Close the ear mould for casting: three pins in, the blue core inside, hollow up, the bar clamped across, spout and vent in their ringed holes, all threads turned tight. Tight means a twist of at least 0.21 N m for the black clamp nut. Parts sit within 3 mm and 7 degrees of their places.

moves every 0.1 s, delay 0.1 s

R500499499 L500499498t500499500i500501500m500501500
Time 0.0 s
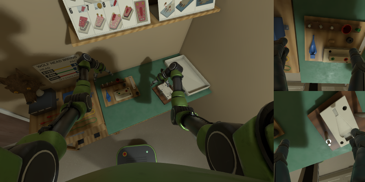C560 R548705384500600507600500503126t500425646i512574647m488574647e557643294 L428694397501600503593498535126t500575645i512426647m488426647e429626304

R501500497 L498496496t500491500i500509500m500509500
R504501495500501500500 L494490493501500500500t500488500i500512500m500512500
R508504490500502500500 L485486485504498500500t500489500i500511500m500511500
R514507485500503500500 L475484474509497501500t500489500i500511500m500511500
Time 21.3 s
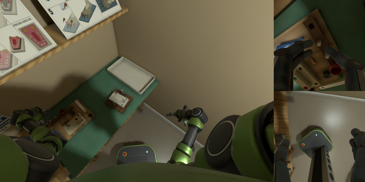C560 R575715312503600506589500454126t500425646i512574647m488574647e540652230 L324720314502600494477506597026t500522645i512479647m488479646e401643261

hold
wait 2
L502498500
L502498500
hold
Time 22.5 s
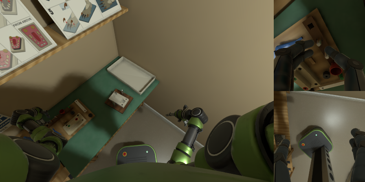C560 R575715312503600506589500454126t500425646i512574647m488574647e540652230 L324721315502600494477506597021t500519645i512481647m488481646e401643261

L501520500t500499500i500501500m500501500
L501517499t500497499i500503499m500502499
hold
Lt500501501i500500501m500501501
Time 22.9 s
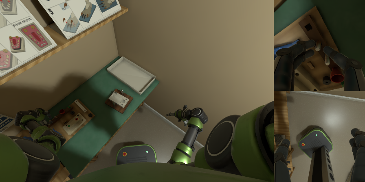C560 R575715312503600506589500454126t500425646i512574647m488574647e540652230 L325727315502600494477506597017t500517645i512483646m488482646e399641262

Lt500499500i500501500m500501500
L501499499
Lt500501500i500499500m500500501
Lt500502501m500499501
Lt500498501i500503501m500503501
Lt500496501m500506500
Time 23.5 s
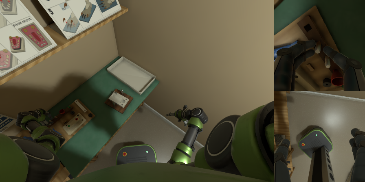C560 R575715312503600506589500454126t500425646i512574647m488574647e540652230 L325729315501600494477506597017t500517645i512483646m488483647e399641262

Lt500495500i500505500
Lt500495500i500506500m500506500
Lt500494500i500506500m500506500
Lt500495500i500506500m500506500
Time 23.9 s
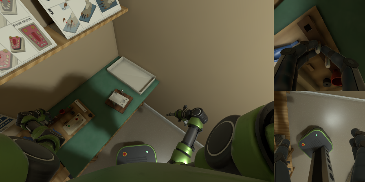C560 R575715312503600506589500454126t500425646i512574647m488574647e540652230 L325729315501600494477506597005t500512646i512489647m488490647e399641262

Lt500499499i500502499m500502499
Lt500497498i500503498m500502498
hold
Lt500495498i500505498m500503499
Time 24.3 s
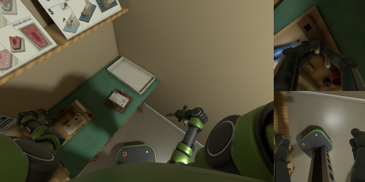C560 R575715312503600506589500454126t500425646i512574647m488574647e540652230 L325729315501600494477506597002t500510645i512491647m488492646e399641262

hold
hold
L501490499
L502480500
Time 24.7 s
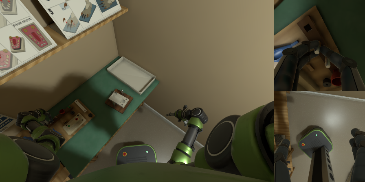C560 R575715312503600506589500454126t500425646i512574647m488574647e540652230 L325729315501600494477506597000t500509645i512491647m488493647e399641262

L506466501500500501500
L514455503501501502500
L533452509505503508500
L553455514510507514500
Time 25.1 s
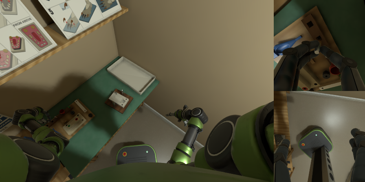C560 R575715312503600506589500454126t500425646i512574647m488574647e540652230 L326719315500600495477505597000t500509645i512491647m488493647e403643261

L572464519516512521500
L582471521520517525500
L587477522522521526500
L587482523521523525500
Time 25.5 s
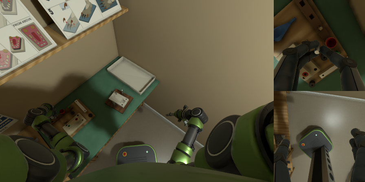C560 R575715312503600506589500454126t500425646i512574647m488574647e540652230 L346708322479597512491486599000t500509645i512492647m488493647e426653250

L586486524516525518500
L585489525510525512500
L584491526505526506500
L585494526502526503500
